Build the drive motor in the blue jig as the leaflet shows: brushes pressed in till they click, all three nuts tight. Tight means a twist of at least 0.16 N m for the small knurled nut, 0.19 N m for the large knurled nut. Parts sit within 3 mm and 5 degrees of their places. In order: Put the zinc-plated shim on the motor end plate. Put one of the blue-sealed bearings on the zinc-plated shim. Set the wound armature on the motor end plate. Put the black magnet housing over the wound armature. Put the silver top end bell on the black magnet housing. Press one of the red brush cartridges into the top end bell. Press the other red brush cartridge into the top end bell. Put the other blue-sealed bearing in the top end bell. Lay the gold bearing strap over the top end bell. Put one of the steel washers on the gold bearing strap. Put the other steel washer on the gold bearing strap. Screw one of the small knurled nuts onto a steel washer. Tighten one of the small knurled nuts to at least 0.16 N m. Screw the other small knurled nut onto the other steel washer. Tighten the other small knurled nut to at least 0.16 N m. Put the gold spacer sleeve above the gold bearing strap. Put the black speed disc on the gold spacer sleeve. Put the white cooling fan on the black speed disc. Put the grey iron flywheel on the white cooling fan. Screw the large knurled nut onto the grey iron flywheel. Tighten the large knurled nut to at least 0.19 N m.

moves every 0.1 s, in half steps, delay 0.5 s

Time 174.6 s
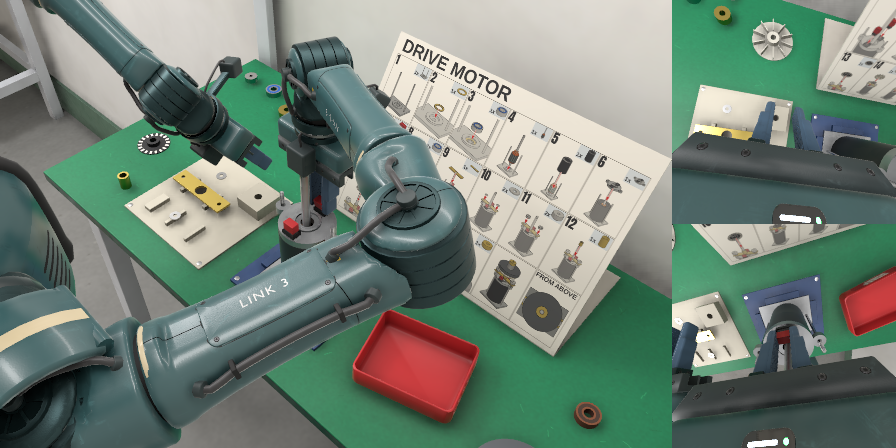C548 R496663411500600502571501430017e517602339 L471674447542582540569500428026e391595461

R504506504496500502500
R504504504493500507500
R504504504491502509500
R504504504491502509500
R504504504491500509500
R504502504491500509500
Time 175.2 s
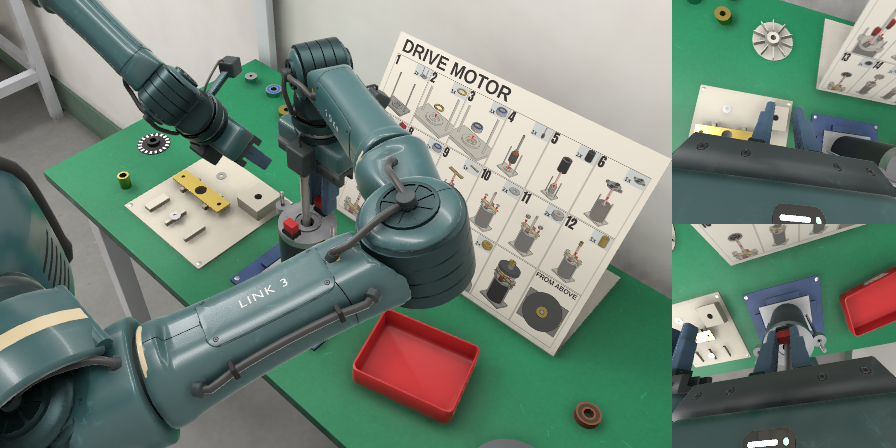C548 R496663411499600500571501430017e517602339 L471674447542582540569500428026e391595461

hold
hold
R502502504500500500500
hold
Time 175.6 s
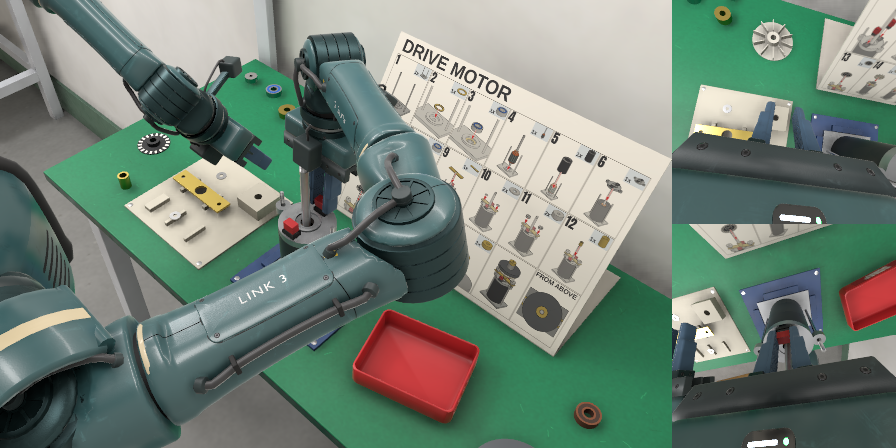C548 R497663411492599493571501430017e516604342 L471674447542582540569500428026e391595461

hold
hold
R502506502
R502510502
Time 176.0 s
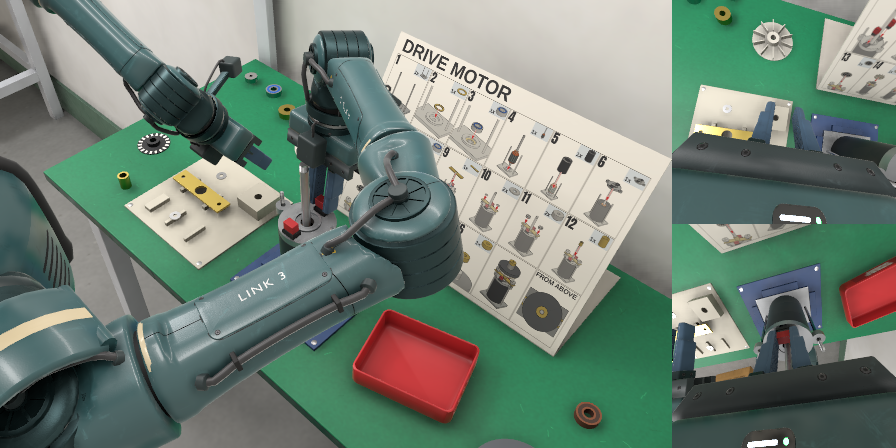C548 R497663412489599490571501430017e516605343 L472674447542582540569500428026e391595461

R502514502
R502518502
R502522502
R502528502
R502532502
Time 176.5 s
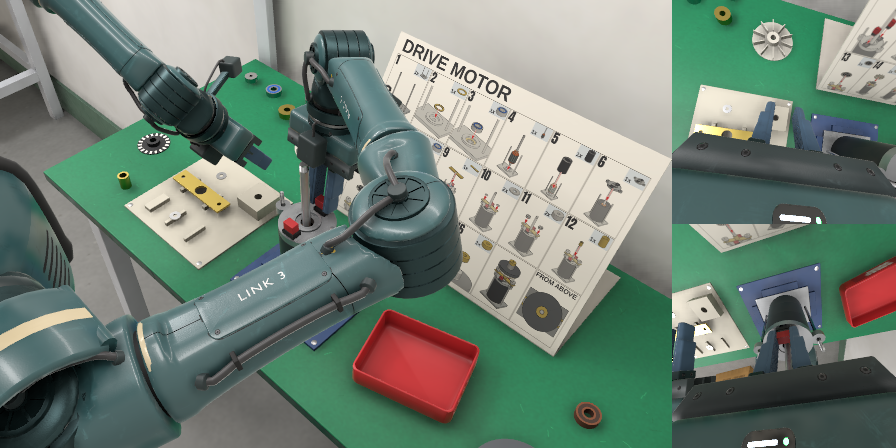C548 R497663412489599490571501430017e516605343 L471674447542582540569500428026e391595461

R502534502
R504538504
R504542502
R502542502
R502502502
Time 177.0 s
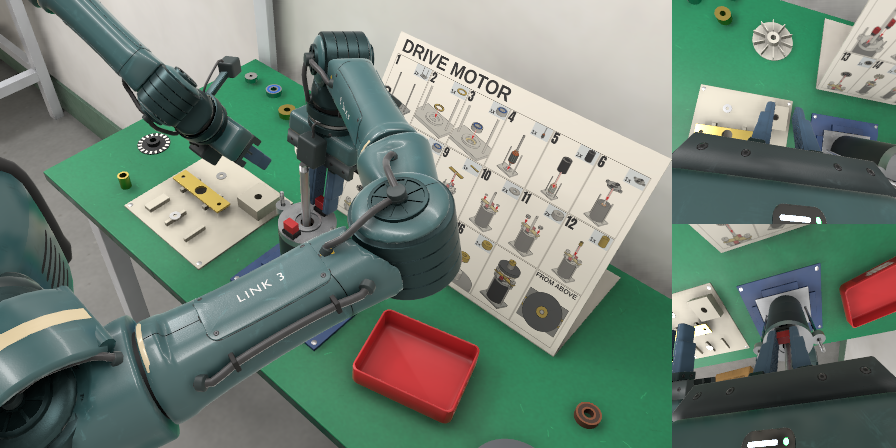C548 R497663411489599490571501430017e516605343 L471674447542582540569500428026e391595461

hold
hold
hold
hold
hold
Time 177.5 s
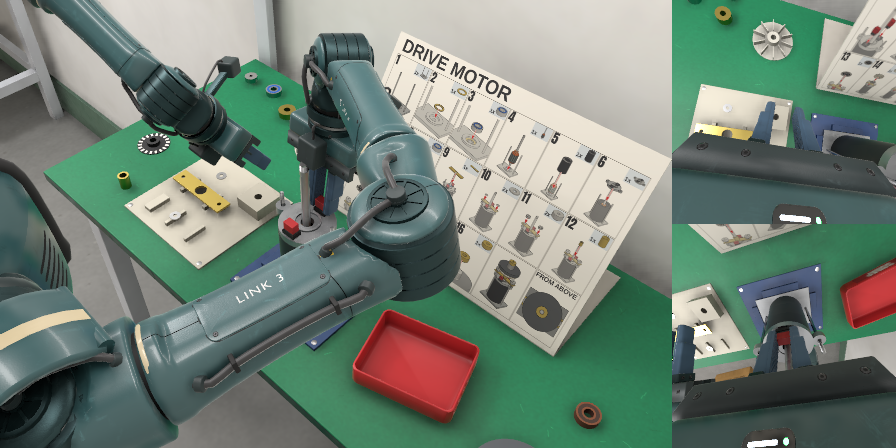C548 R497664412489599491571501430017e516605343 L471674447542582540569500428026e391595461

R500500500
hold
hold
hold
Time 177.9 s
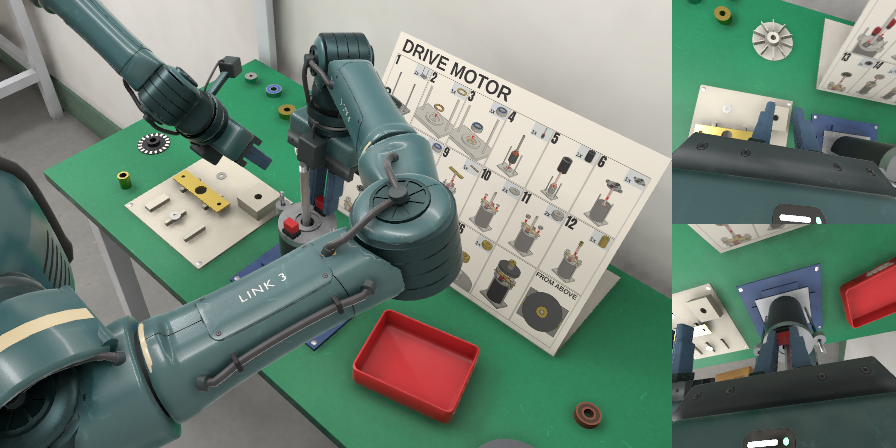C548 R497664412489599490571501430017e516605343 L472674447542582540569500428026e391595461

R500500502500500500510
R500500500500500500509
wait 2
R500498502 L501502506
R502490502 L501506526500498500500
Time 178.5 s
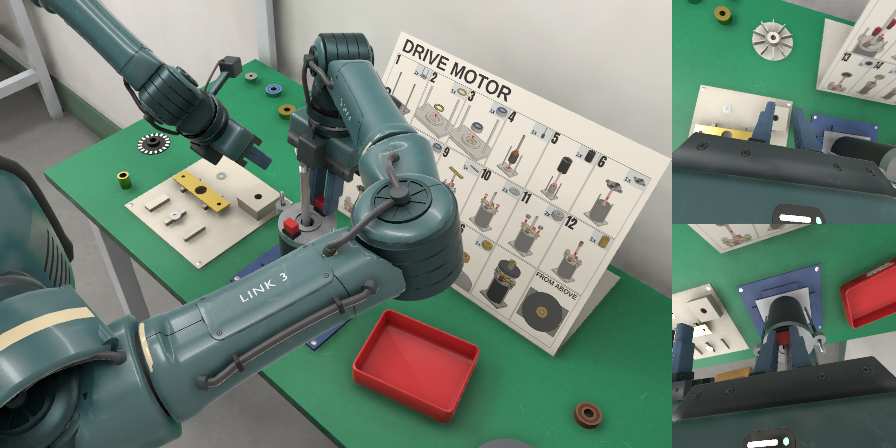C548 R497664412489599490571501430017e516605343 L472674447542582540569500428026e391595461

R508482501 L501510554500494500520
R524476500502500498500 L505514586500490500500
R542474498504500496500 L505516608500490500500e473518513
R566480493505502493500 L506518620500488498500e475522513
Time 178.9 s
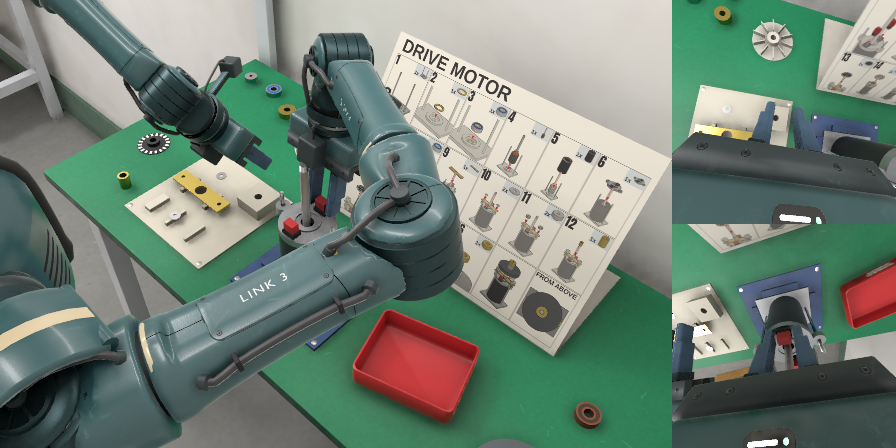C548 R497664412489599490571501430026e516605343 L472674447542582540569500428026e391595461

R581488490507500491500 L506518620500488498500e479538514
R599492486509500489500 L504520622500488500500e485544514
R601494486509500491500 L504520622500488500500e499536508
R585498487507500491500 L506518622500488498500e510528503
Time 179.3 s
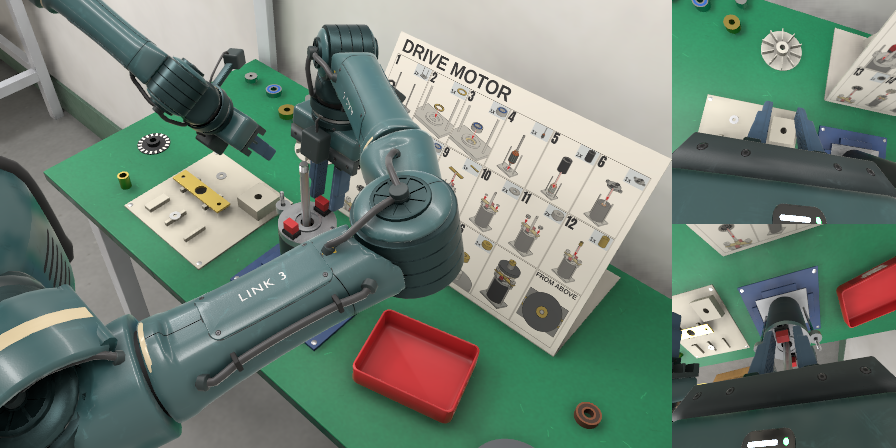C548 R500660412490599491571501430026e516603342 L472677461540582542573500431041e387598463

R559500492505500493500 L506518620502488498500e522528500
R530500497 L506518620502488500500
L506518618502488500500
L508520614500490500500
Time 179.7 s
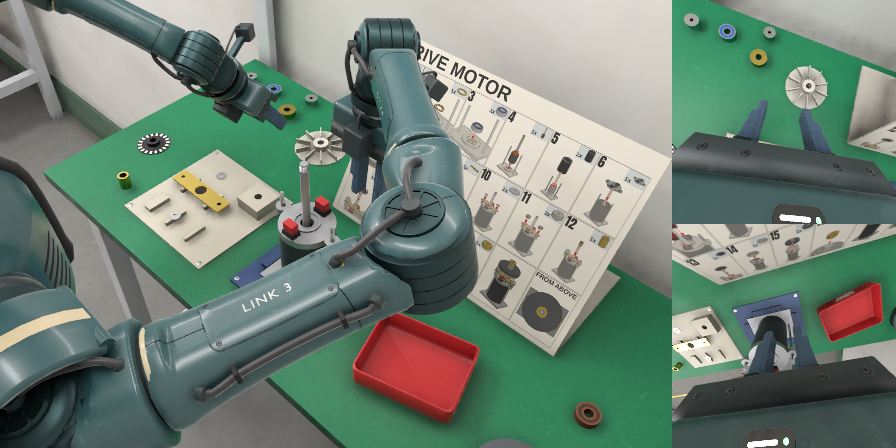C548 R518657409496600497571500429026e519603335 L473681486536582544578500438046e384606466

L506520602500490498500
L504522564
L505520526
L504512504502500500500
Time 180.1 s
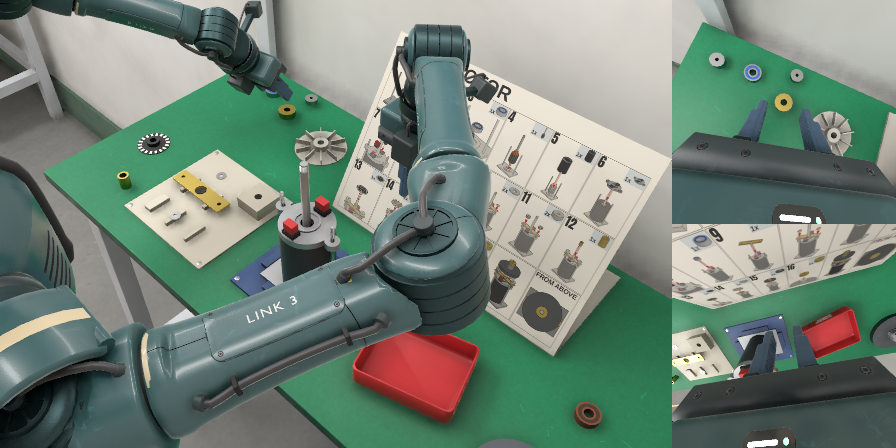C548 R528657408500600500571500429026e520603333 L473685511532582548583500445046e390613465

hold
hold
hold
hold
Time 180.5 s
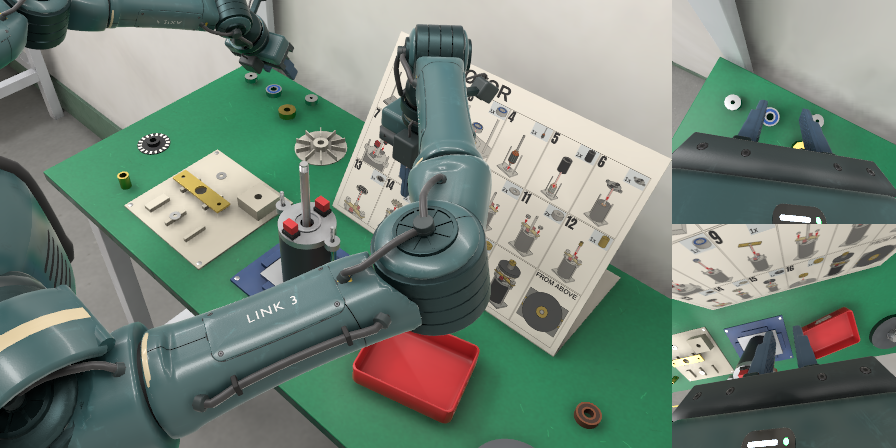C548 R528657408500600500571500429026e520603333 L473690529529582549586499450046e397622462

hold
hold
L486506499
L476514500
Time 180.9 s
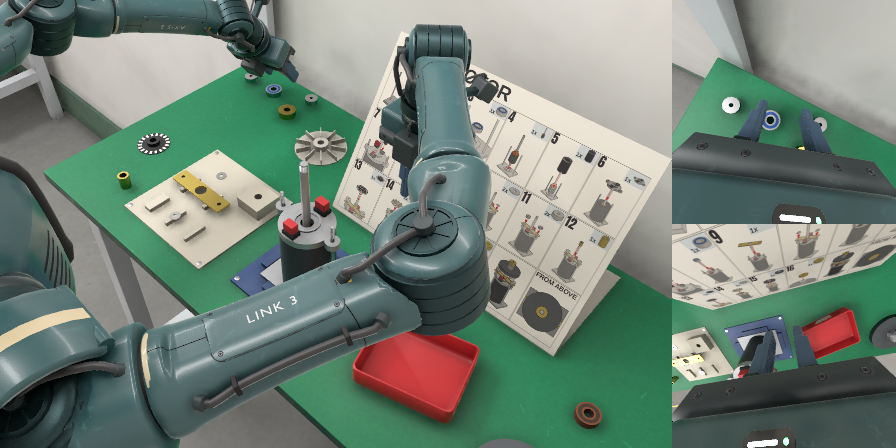C548 R528657408500600500571500429026e520603333 L474691529529582549586500450046e398622462

L476528500
L486538499
L494534499
L498522500
L500510500
L500504500
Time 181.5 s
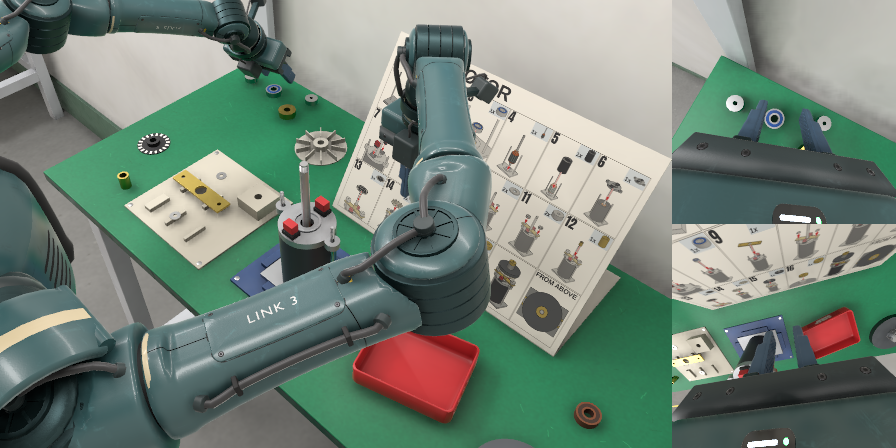C548 R528657408500600500571500429026e520603333 L471693529529582550586499450046e395622464

hold
L500500500500498500496
hold
L500500500500500500496
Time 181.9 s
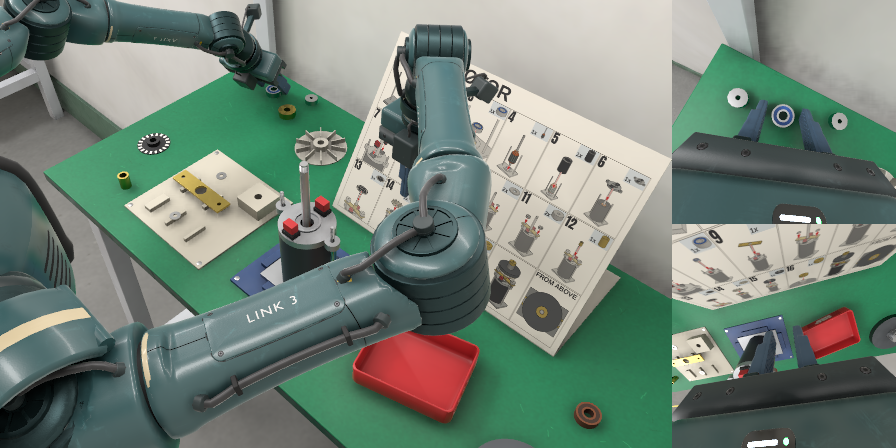C548 R528657408500600500571500429026e520603333 L470699529529582550586500450046e395625463

hold
L500500500500500500496
hold
L500500500500500500496
